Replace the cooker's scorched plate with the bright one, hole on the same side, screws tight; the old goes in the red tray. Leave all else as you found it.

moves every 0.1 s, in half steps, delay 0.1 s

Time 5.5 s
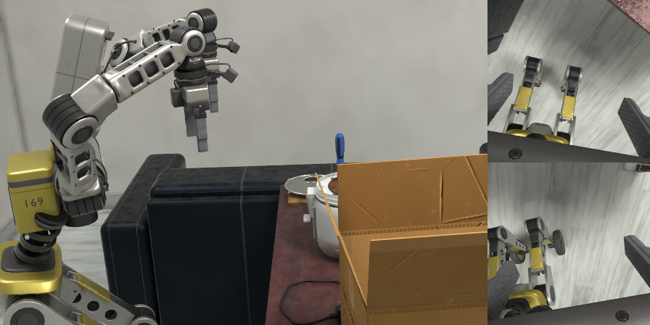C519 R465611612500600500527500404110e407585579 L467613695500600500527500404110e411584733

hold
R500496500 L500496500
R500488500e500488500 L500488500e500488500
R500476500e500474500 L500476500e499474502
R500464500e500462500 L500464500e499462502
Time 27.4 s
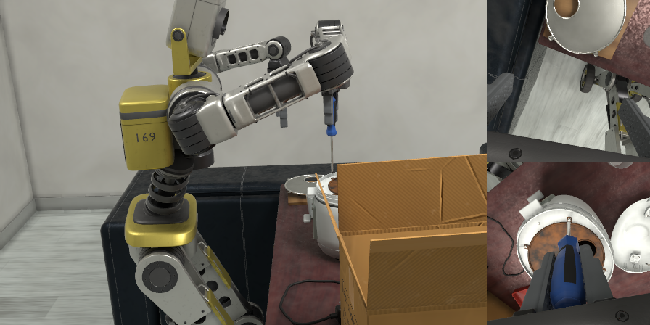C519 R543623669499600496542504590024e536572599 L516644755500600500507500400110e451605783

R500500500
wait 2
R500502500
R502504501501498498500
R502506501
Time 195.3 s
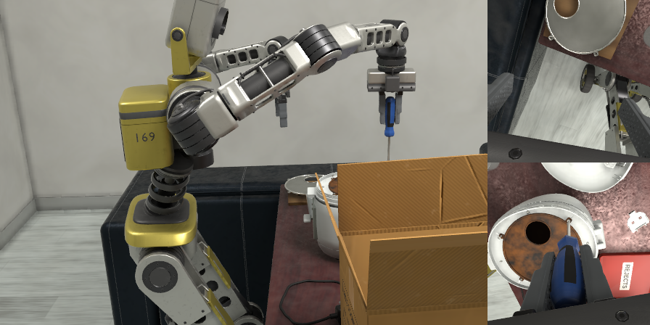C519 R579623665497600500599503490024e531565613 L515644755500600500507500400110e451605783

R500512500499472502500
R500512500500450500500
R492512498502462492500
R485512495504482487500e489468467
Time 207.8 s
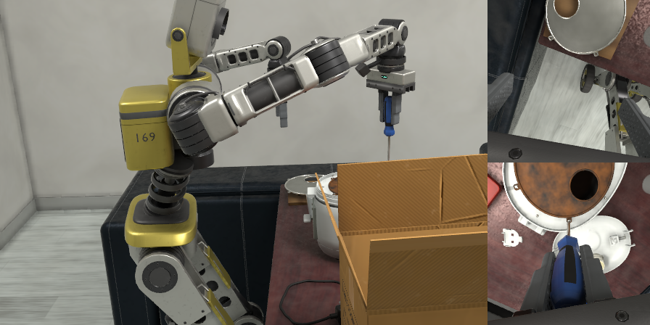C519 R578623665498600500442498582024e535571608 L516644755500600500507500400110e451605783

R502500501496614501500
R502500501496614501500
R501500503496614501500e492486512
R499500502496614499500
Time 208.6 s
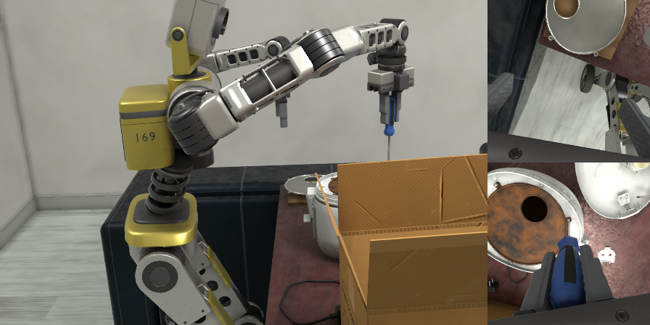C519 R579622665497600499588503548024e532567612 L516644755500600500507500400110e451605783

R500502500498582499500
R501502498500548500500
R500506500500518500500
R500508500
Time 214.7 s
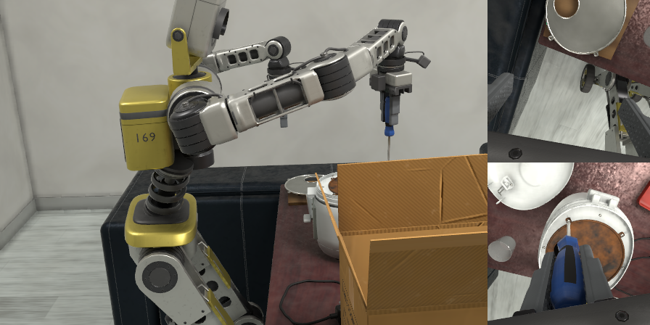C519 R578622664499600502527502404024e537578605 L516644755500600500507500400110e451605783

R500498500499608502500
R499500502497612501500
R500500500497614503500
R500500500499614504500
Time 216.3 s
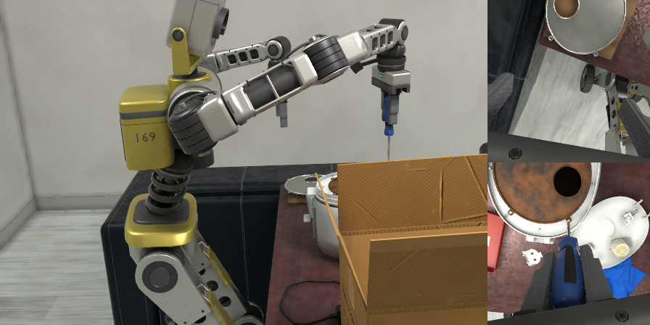C519 R578622665497600500482499598024e534570609 L516644755500600500507500400110e451605783

R499500502496614501500
R499500502496614501500
R502500501496614501500
R502500501496614499500
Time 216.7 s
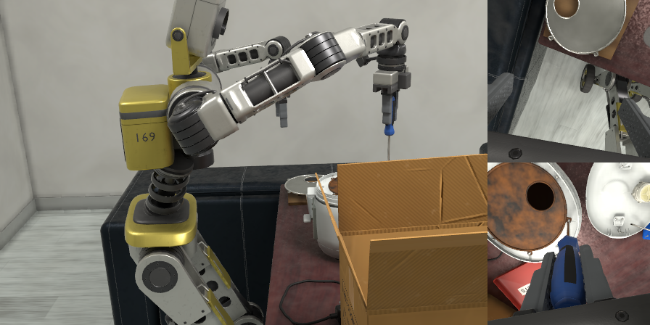C519 R579622665497600500562502578024e533568611 L516644755500600500507500400110e451605783

R500498500496612499500
R500500500498600499500
R500502500497582501500
R500504500497548501500
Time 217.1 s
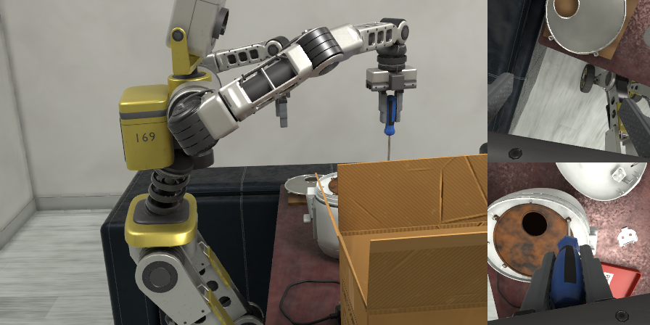C519 R579622665497600500600503509024e532566612 L516644755500600500507500400110e451605783

R500504500500518500500
R500508500
R500512500
hold
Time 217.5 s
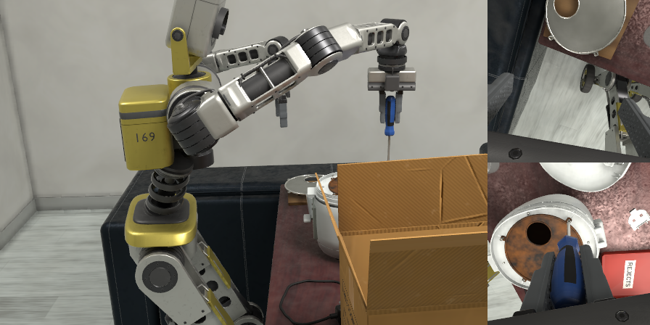C519 R579623665497600500599503487024e531566613 L516644755500600500507500400110e451605783

hold
R502512501500460500500e500502500
R500512500503426499500
R494512498502442492500
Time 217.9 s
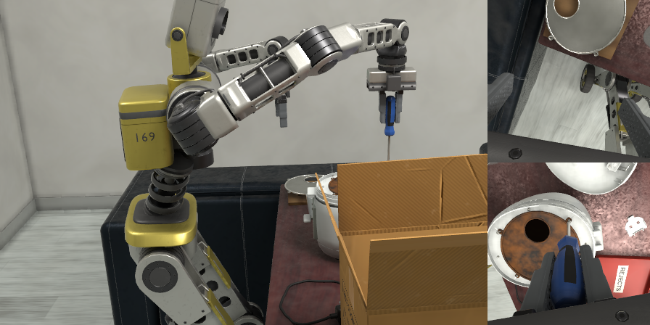C519 R579623665497600500600503505024e531566613 L515644755500600500507500400110e451605783

R486512498504474487500
R489512496503476490500
R498512499501466498500
R511512504498474508500
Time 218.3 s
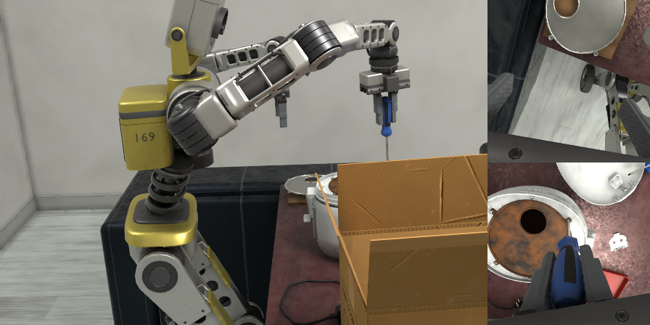C519 R577623665503600502594497534024e531563607 L515644755500600500507500400110e451605783

R515512507494484513500
R511512505495474509500
R501512503499460502500
R493512496504468493500
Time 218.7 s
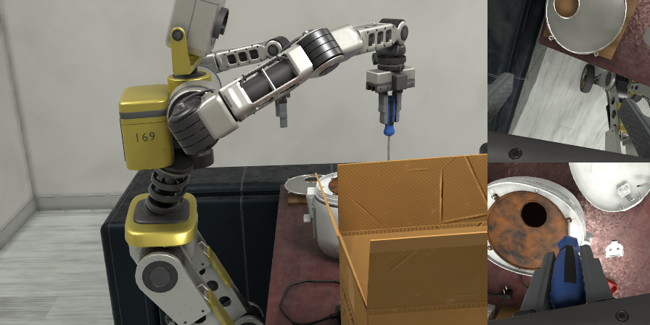C519 R578623666497600499586503551024e532567612 L515644755500600500507500400110e451605783

R488512492507482490500
R492512493507478492500
R499512497501466498500
R509512505494474506500
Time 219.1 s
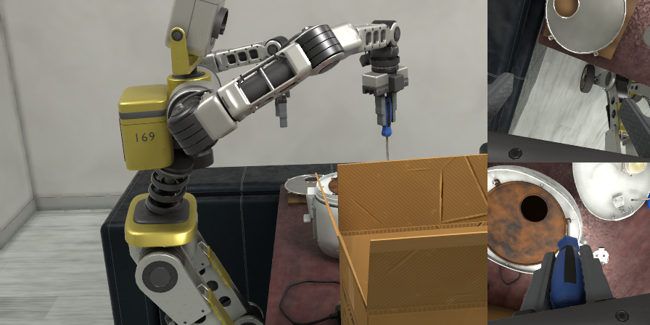C519 R577623664503600503578496563024e532564606 L515644755500600500507500400110e451605783

R513512510490486512500
R508512509492474506500
R501512503497460501500
R496512492506468495500
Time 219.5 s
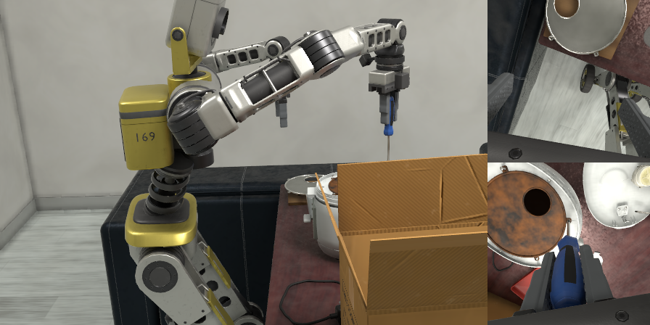C519 R578623666498600498565503576024e533568612 L515644755500600500507500400110e451605783

R492512487511482493500
R493512489510478495500
R499512496503466499500
R506512508492472504500
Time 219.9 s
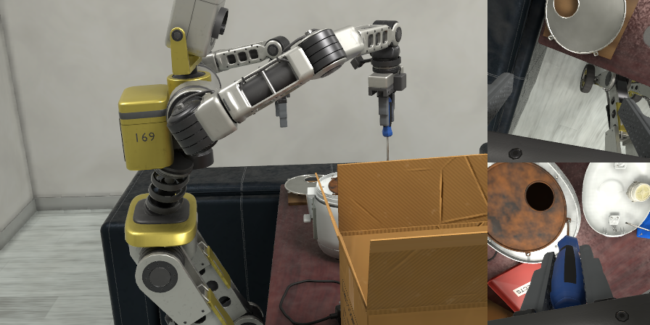C519 R577623664502600504547496588024e533566604 L515644755500600500507500400110e451605783

R508512515487484507500
R505512512490474505500
R501512503497460501500
R499512491507470498500
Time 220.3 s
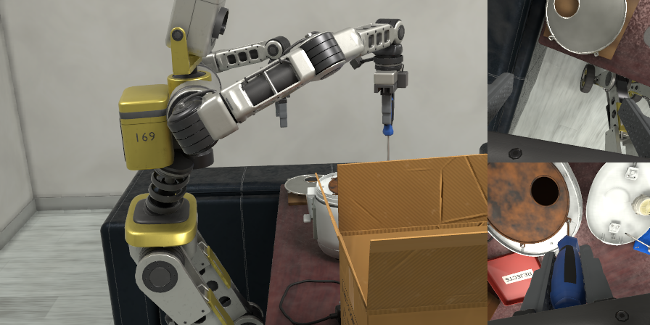C519 R578623666499600497529503596024e533568611 L515644755500600500507500400110e451605783

R497512484513484498500
R498512487511478499500
R501512496502466501500
R501512509491474501500
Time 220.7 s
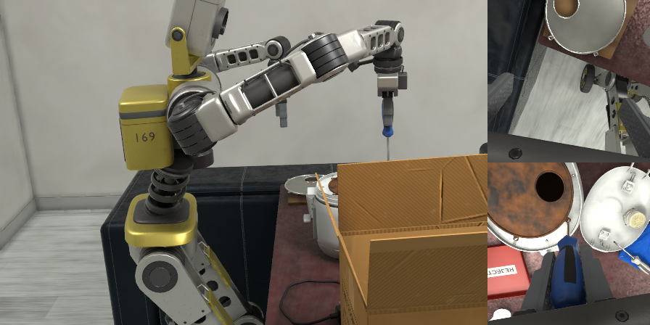C519 R577623664501600504516495599024e534568604 L516644755500600500507500400110e451605783

R501512517485488502500
R500512513489490501500
R501512503497482501500
R503512490508458502500
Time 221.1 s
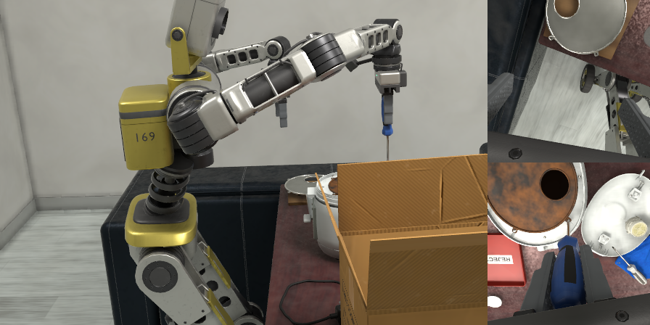C519 R577623666500600497505503600024e533569611 L515644755500600500507500400110e451605783

R503512484514434502500
R503512490510408503500e506510475
R503512499502388501500
R503512505499380497500
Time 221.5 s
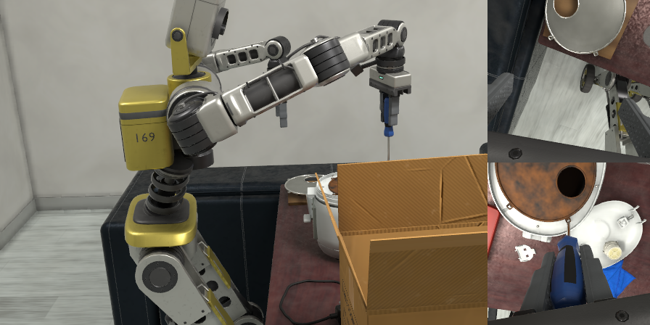C519 R578623664498600504453496588024e535570605 L515644755500600500507500400110e451605783

R503512503498380499500
R503512503500380500500
R503512503500380500500
R501512503500378500500
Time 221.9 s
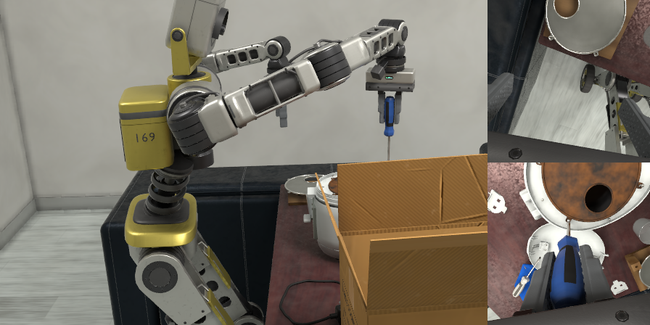C519 R578623665498600501402498520024e536573607 L515644755500600500507500400110e451605783

R501512503500378500500
R501510504500378500500
R499510504500380500500
R499510502500380500500
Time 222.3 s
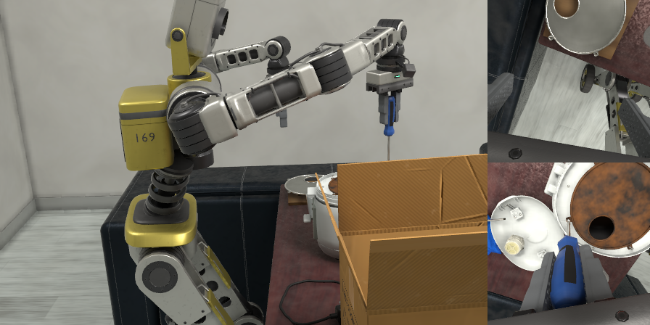C519 R578623665498600499422498437024e536576609 L516644755500600500507500400110e451605783

R499510502500386500500
R499510502500428500500
R500510500500472500500
hold
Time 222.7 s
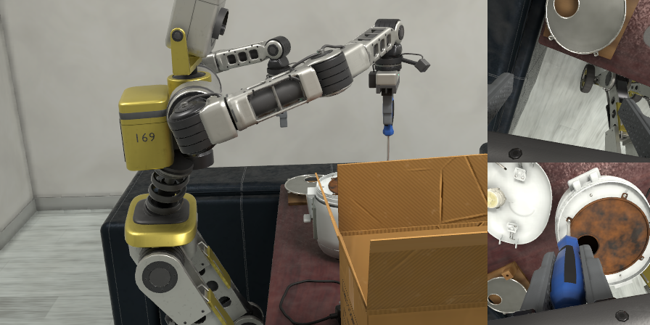C519 R578623666500600498475498403024e537577609 L515644755500600500507500400110e451605783

hold
R500510500500450500500
R499510502500404500500e501502496
R499510502500398500500
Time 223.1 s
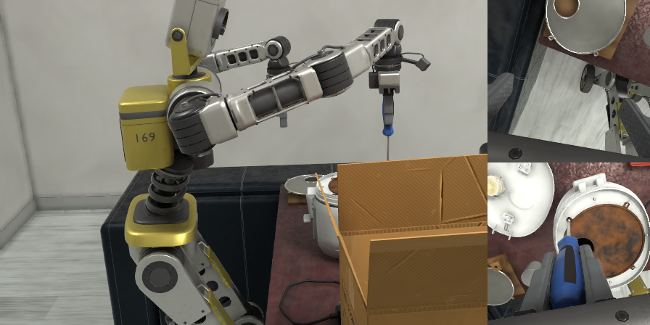C519 R578623666500600498509498400024e537577608 L515644755500600500507500400110e451605783

R500510500498418499500
R500510500500452500500
R500510500500482500500
hold
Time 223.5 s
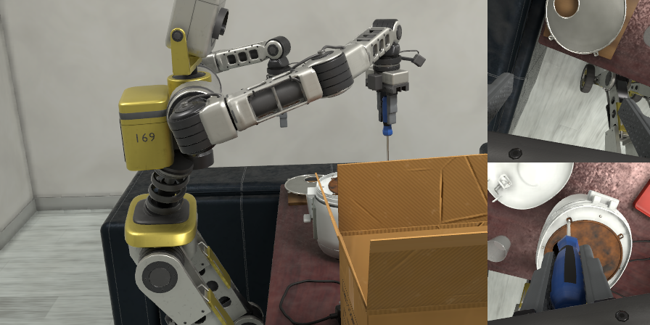C519 R577623666501600498545498411024e537577607 L515644755500600500507500400110e451605783

hold
hold
R502502501
R502496501500500500500
R500494500500510500500
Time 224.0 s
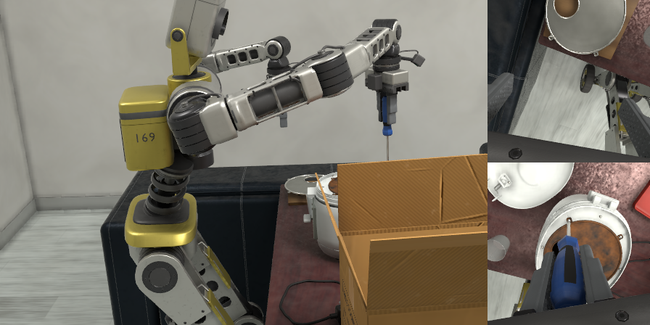C519 R577623666501600498545498411024e537577608 L516644755500600500507500400110e451605783

R501492498500524500500
R499496496501550498500
R500500492501576498500
R500500485503596499500
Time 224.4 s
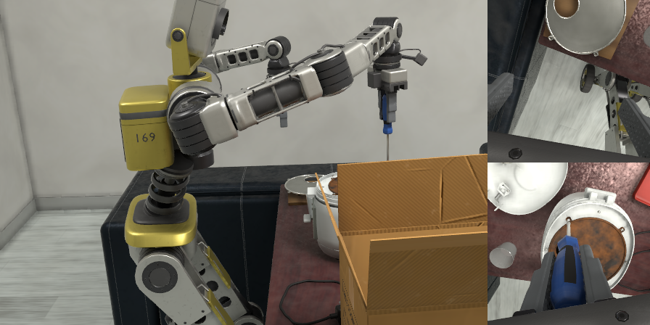C519 R577622665501600498519498402024e537576607 L516644755500600500507500400110e451605783

R498500479503606499500
R498500472501610498500
R497500468501612498500
R496500465501612498500e494482465
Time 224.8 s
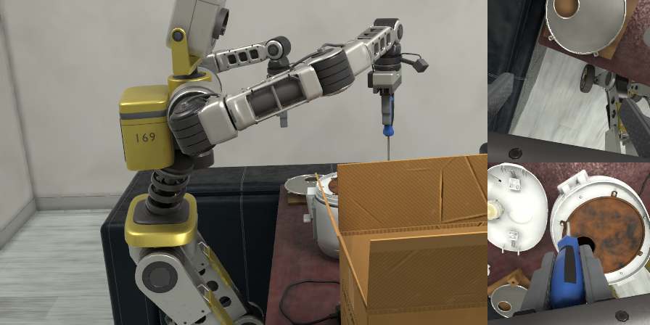C519 R577622661501600498453499412024e537575603 L516644755500600500507500400110e451605783

R497498461501612498500e492480464
R496500459501612498500e492480464
R496500459501612498500e492484464
R495500461501612498500
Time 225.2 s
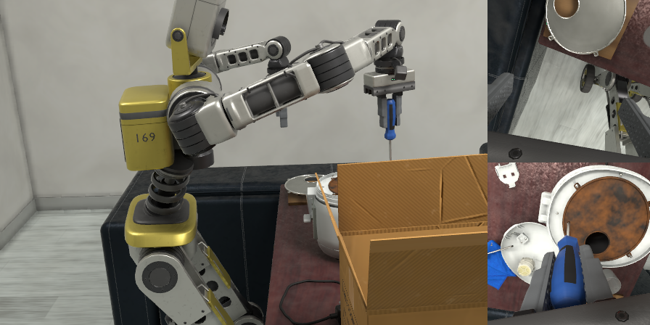C519 R577622653501600498403500475024e535571595 L516644755500600500507500400110e451605783

R497500463501610498500
R496500465499610497500
R498500466499612497500
R498500472501612498500
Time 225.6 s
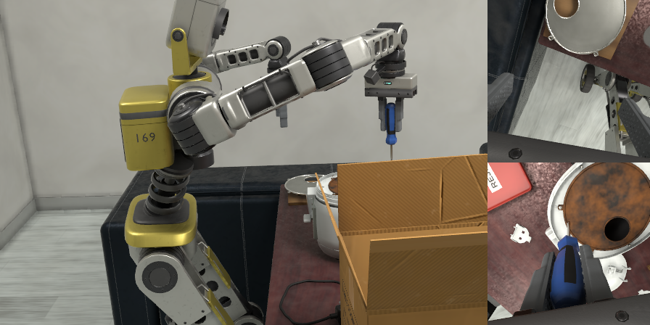C519 R576622645500600497416502555024e533568588 L516644755500600500507500400110e451605783

R499498477501612498500e487478488
R498500485499612497500
R499500491499610496500
R499508496499598497500
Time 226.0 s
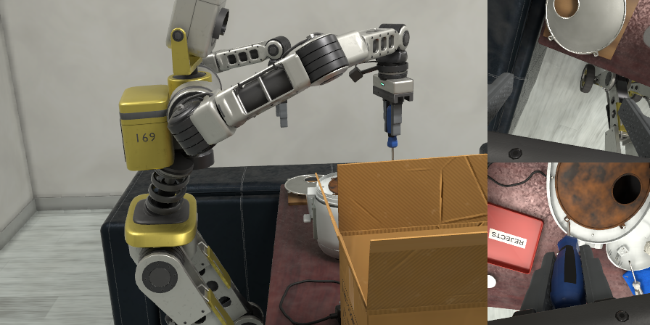C519 R575622640500600497484503599024e531564585 L516644755500600500507500400110e451605783

R501512498499582497500
R499510502501548498500
hold
R500498500500502500500
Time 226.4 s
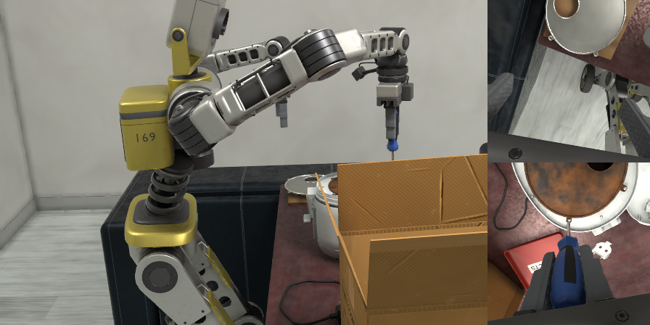C519 R575624639500600497542503591024e530563585 L516644755500600500507500400110e451605783

hold
R500500500
R500500500500500500500
hold
R500502500
